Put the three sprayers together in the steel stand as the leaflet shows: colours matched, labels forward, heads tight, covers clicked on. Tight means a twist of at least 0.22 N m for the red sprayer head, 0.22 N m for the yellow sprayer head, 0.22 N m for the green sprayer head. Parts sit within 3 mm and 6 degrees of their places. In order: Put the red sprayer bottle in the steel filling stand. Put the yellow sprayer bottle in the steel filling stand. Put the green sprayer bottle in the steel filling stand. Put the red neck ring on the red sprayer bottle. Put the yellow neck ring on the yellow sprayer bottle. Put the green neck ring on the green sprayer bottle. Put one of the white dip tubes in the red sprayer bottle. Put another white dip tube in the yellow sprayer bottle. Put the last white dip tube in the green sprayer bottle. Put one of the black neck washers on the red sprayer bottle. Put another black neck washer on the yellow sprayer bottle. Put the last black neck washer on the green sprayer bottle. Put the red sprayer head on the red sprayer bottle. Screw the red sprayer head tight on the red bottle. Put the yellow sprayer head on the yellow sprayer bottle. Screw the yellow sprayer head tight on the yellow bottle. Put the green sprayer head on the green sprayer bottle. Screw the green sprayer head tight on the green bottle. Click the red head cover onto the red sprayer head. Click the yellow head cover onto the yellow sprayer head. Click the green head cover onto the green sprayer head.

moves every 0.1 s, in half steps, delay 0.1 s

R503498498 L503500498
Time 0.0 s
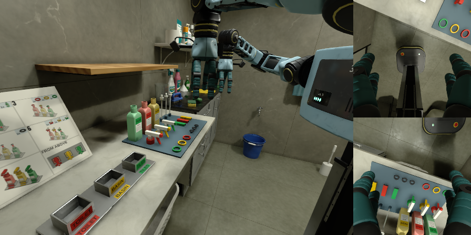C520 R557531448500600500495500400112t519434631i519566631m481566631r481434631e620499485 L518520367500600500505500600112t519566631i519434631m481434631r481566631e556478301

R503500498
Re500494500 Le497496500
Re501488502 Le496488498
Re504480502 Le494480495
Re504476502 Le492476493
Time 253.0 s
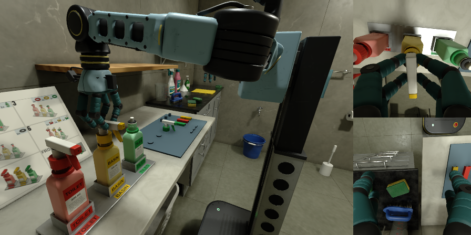C520 R561531538500600500456500410112t519434631i519566631m481566631r481434631e635493548 L454540349500600500537500593010t519511630i519485631m481488630r481513630e523495319

L501498502500530500500
hold
hold
hold
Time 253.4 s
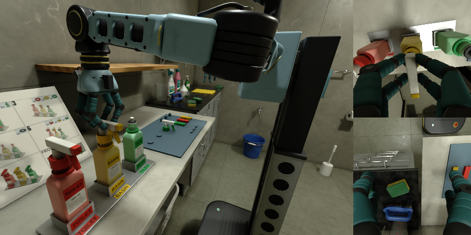C520 R561531538500600500456500410112t519434631i519566631m481566631r481434631e635493548 L454540349500600500554500584010t519510630i519485631m481489630r481514631e523496319

L503498500
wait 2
Lt499485493i500529485m500524487r500472485
Lt500495498i500511496m500508496r500490496
Lt500501500i500499500m500499500r500501500
Lt500503500i500497500m500497500r500503500
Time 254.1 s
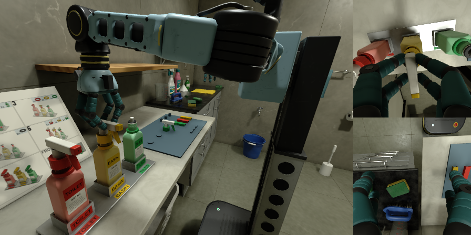C520 R561531538500600500456500410112t519434631i519566631m481566631r481434631e635493548 L454540349500600500554500584010t519511630i519484631m481489630r481515631e523495319

Lt500505500i500495500m500495500r500504500
Lt500511501i500492500m500490501r500508500
hold
Li500496500r500503500
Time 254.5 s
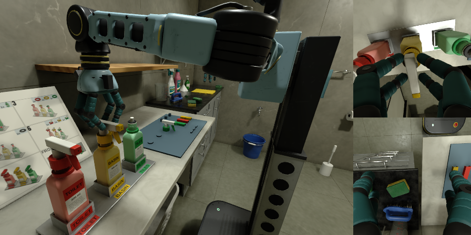C520 R561531538500600500456500410112t519434631i519566631m481566631r481434631e635493548 L453540349500600500556500583022t519516630i519479631m481484630r481520631e523495319

Lt499502500i500501500
hold
hold
hold
L503472500
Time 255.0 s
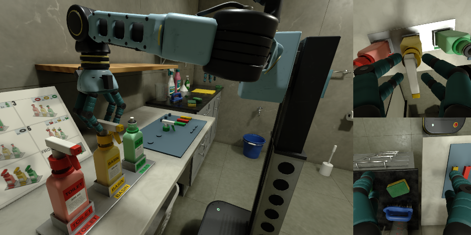C520 R561531538500600500456500410112t519434631i519566631m481566631r481434631e635493548 L453540349500600500556500583030t518523631i519477631m481477631r481523631e523495319

L506448508
L517444544e481518511
L531460584500498500500e473522517
L539476615500494500500e466536528
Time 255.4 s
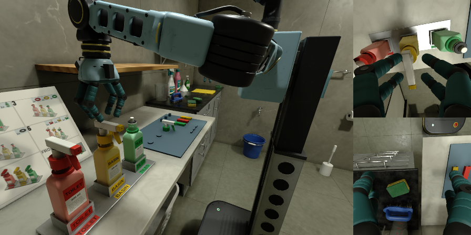C520 R561531538500600500456500410112t519434631i519566631m481566631r481434631e635493548 L455534353500600500556500583030t518522631i519477631m481477631r481523631e522497320

L545486629500494500500e457542536
L545492633500494500500e454538541
L546496635502494499500e451526545
L548502633502494499500e451514548
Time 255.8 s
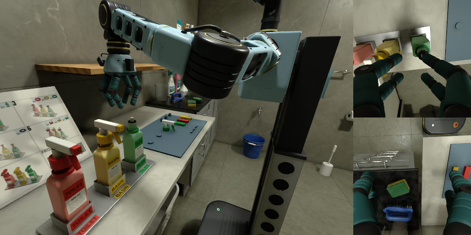C520 R561531538500600500456500410112t519434631i519566631m481566631r481434631e635493548 L461532373500600499553501585030t518523631i519477631m481477631r481523631e516502324

L548510633502494499500e449506555
L547524632502494499500e451502555
L547538629502494499500e452510563
L545552626502494499500e456514562
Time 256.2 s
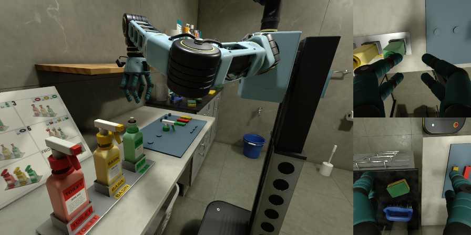C520 R561531539500600500456500410112t519434631i519566631m481566631r481434631e635493548 L468534394500600499550501587030t518523631i519477631m481477631r481523631e508504333

L544560621503492500500e460520567
L543564620e461526576
L542566618503494500500e465532580
L543566620503494500500
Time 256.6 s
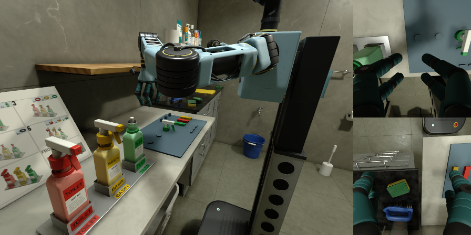C520 R561531539500600500456500410112t519434631i519566631m481566631r481434631e635493548 L475543414500600499547501588030t518523631i519477631m481477631r481523631e501507344

L543568620502494499500
L543568620502492499500
L543568617
L542568615503494500500
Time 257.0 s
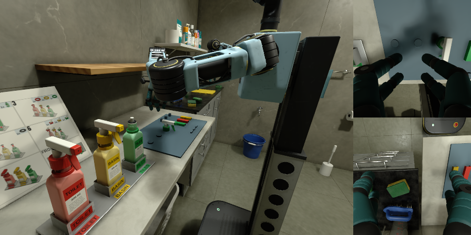C520 R561531539500600500456500410112t519434631i519566631m481566631r481434631e635493548 L481554434500600499544501590030t518523631i519477631m481477631r481523631e496513359

L542570611503494500500
L534568594
L528562572
L516544543
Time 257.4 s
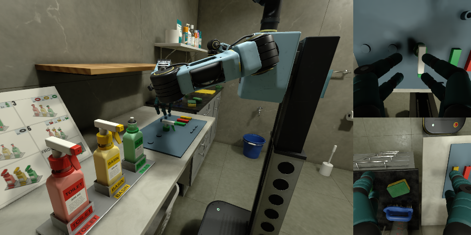C520 R561531539500600500456500410112t519434631i519566631m481566631r481434631e635493548 L487565451501600499541501591030t518523631i519477631m481477631r481523631e495518375

hold
hold
hold
hold
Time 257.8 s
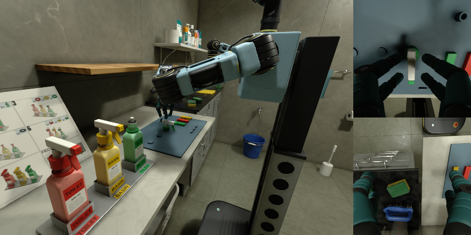C520 R561531539500600500456500410112t519434631i519566631m481566631r481434631e635493548 L488569455500600500541500591030t518523631i519477631m481477631r481523631e496521380

L502500499
L503512498
L505534494
L507552492
L507556492
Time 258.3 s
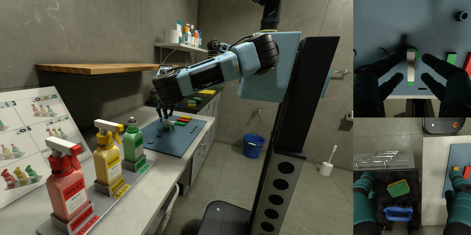C520 R561531539500600500456500410112t519434631i519566631m481566631r481434631e635493548 L489571455500600500541500591030t518523631i519477631m481477631r481523631e496521379

L505546494
hold
L502512496
hold
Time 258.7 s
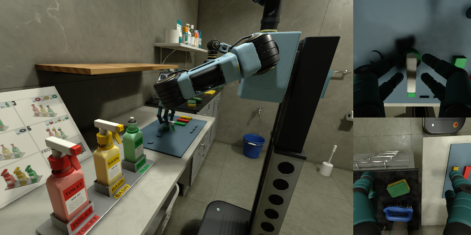C520 R561531539500600500456500410112t519434631i519566631m481566631r481434631e635493548 L490579455500600500541500591030t518523631i519477631m481477631r481523631e497524379

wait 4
L500498497
L499498496
hold
hold
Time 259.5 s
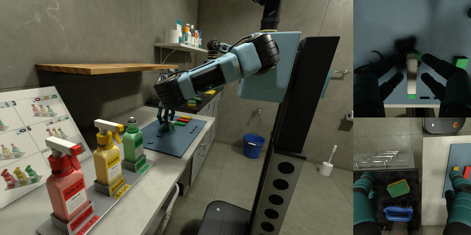C520 R561531539500600500456500410112t519434631i519566631m481566631r481434631e635493548 L489579455500600500541500591030t518523631i519477631m481477631r481523631e498524378

hold
Lt500495500i500505500m500504500r500495500
hold
Lt500495500i500505500m500504500r500495500
Lt500495500i500505500m500504500r500495500
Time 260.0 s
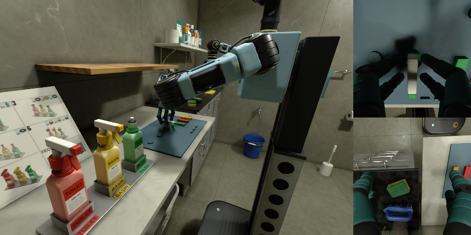C520 R561531539500600500456500410112t519434631i519566631m481566631r481434631e635493548 L489579454500600500541500591023t518519631i519480631m481480631r481520631e497524378

Lt500495500i500505500m500504500r500495500
Lt500495500i500505500m500504500r500495500
Lt500495500i500505500m500504500r500495500
Lt500501500i500500499m500504500r500495500
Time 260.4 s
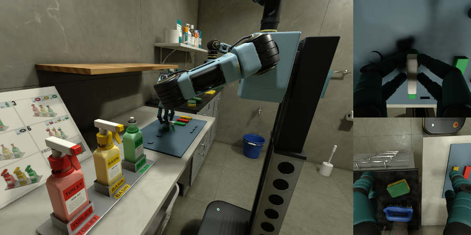C520 R561531539500600500456500410112t519434631i519566631m481566631r481434631e635493548 L489579454500600500541500591014t518514631i519484631m481484631r481515631e497524378

Lt500497499i500505498m500503499r500497499
Lt500493497i500511496m500508497r500491496
Lt500489495i500517493m500514494r500486493
Lt500488495i500518493m500516493r500484493
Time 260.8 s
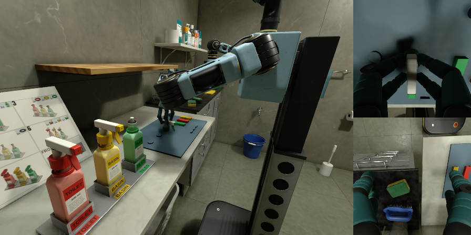C520 R561531539500600500456500410112t519434631i519566631m481566631r481434631e635493548 L489579454500600500541500591012t518513631i519485631m481485631r481514631e497524378

L500494497
L500472497t500490496
L500442497
L502408496
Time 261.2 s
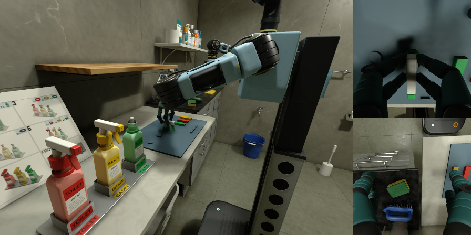C520 R561531539500600500456500410112t519434631i519566631m481566631r481434631e635493548 L489578454500600500541500591011t518512631i519486631m481486631r481513631e497524378

L500384490500498500500
L493384463500490500500
L486396431500482500500e484444445
L478416399500476500500
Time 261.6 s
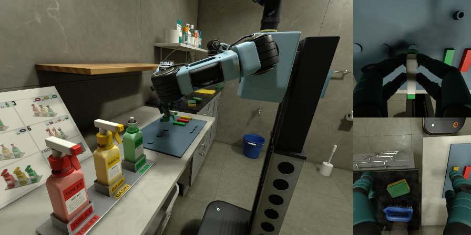C520 R561531539500600500456500410112t519434631i519566631m481566631r481434631e635493548 L489562453500600500539500592011t518512631i519486631m481486631r481513631e495518377

L474428380499472498500
L471438372499470498500e512450387
L470440371497468500500e520448389
L472440370497468500500e528448393
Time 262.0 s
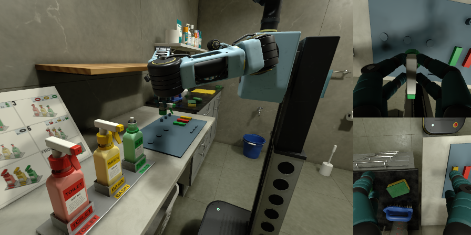C520 R561531539500600500456500410112t519434631i519566631m481566631r481434631e635493548 L485549436500600501526499597011t518512631i519486631m481486631r481513631e495510361

L472440370499468498500
L472440370499468498500
L472442370499468498500
L472442370499468498500
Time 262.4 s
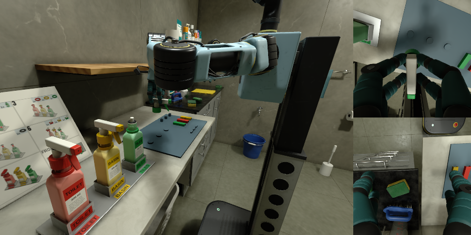C520 R561531539500600500456500410112t519434631i519566631m481566631r481434631e635494548 L480540416499600501508499600011t518512631i519486631m481486631r481513631e500503343

L472446370499468498500
L470456368499468498500
L470468368497468500500
L474482380497472500500
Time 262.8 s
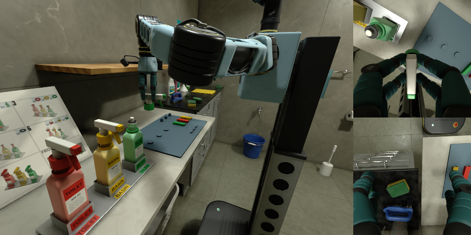C520 R561531539500600500456500410112t519434631i519566631m481566631r481434631e635493548 L475531395500600501491499600011t518512631i519486631m481486631r481513631e510498330

L480494401497476500500
L487498435
hold
hold
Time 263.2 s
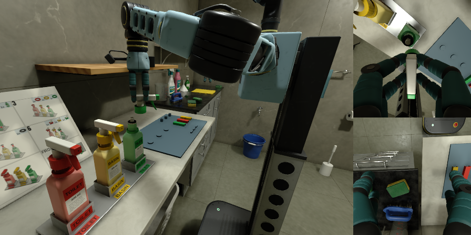C520 R561531538500600500456500410112t519434631i519566631m481566631r481434631e635493548 L471529378500600501477499597011t518512631i519486631m481486631r481513631e519495322

hold
hold
hold
L503500498
L500502497
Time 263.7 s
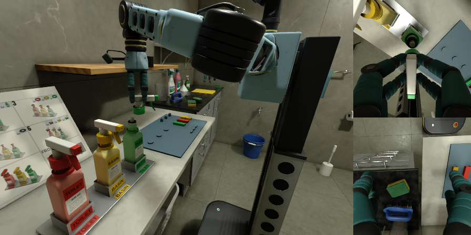C520 R561531538500600500456500410112t519434631i519566631m481566631r481434631e635493548 L471529377500600500476500597011t518512631i519486631m481486631r481513631e519495321

L482510493498500501500
L464518492496498501500
L464530492
L476538495497500502500
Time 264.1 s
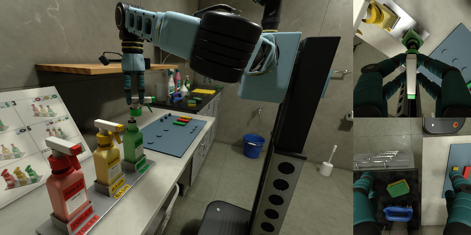C520 R561531538500600500456500410112t519434631i519566631m481566631r481434631e635493548 L467531376500600499475501597011t518512631i519486631m481486631r481513631e518496322

L490536497
L500530497
L502524499
L502520499
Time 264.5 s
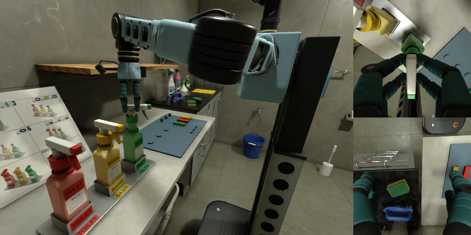C520 R561531538500600500456500410112t519434631i519566631m481566631r481434631e635493548 L465537375499600498475502597011t518512631i519486631m481486631r481513631e518497323

L502514499
hold
hold
hold
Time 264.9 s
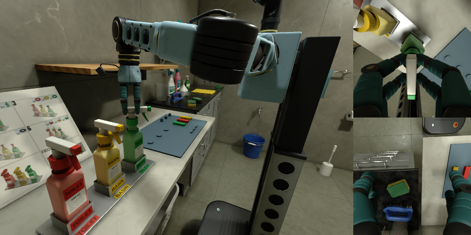C520 R561531539500600500456500410112t519434631i519566631m481566631r481434631e635493548 L465539375499600498475502597011t518512631i519486631m481486630r481513631e518497322

hold
L502504499500512500500
L502502499500526500500
L502502499500550500500
L502502499500570500500
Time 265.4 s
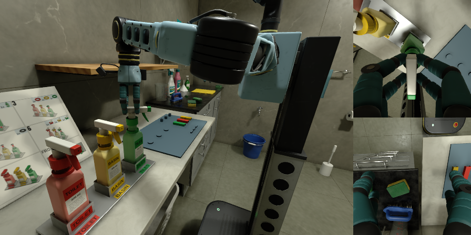C520 R561531539500600500456500410112t519434631i519566631m481566631r481434631e635493548 L465539375499600498483502599011t518512631i519486631m481486630r481513631e518497322

L502502499500584500500
L502502499500586500500
L502502499500564500500
L502502499500538500500
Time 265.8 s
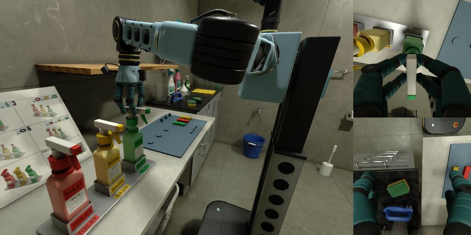C520 R561531539500600500456500410112t519434631i519566631m481566631r481434631e635493548 L465539375498600498527502596011t518512631i519486631m481486630r481513631e518497322

hold
hold
hold
hold
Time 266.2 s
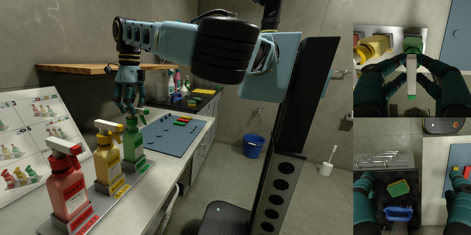C520 R561531539500600500456500410112t519434631i519566631m481566631r481434631e635493548 L465539375498600498537502593012t518513631i519485631m481486631r481514631e518497322

Lt500495498i500509497m500508497r500493497
Lt500501500i500499500m500501500r500501500
Lt500502500i500498500m500498500r500502500
Lt500504500i500496500m500496500r500504500
Lt500505500i500495500m500494500r500505500
Lt500505500m500494500r500505500
Lm500498500
hold
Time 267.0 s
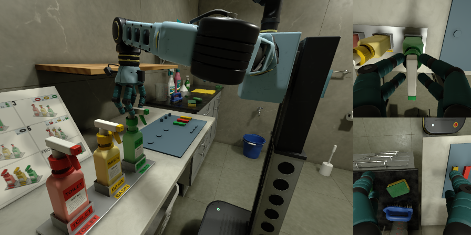C520 R561531538500600500456500410112t519434631i519566631m481566631r481434631e635493548 L465539375498600498537502593022t518518631i519480631m481480631r481518631e519497322

L504486499500492500500
L502462499503480498500i500500499
L500452497503452498500
L500462497503418498500
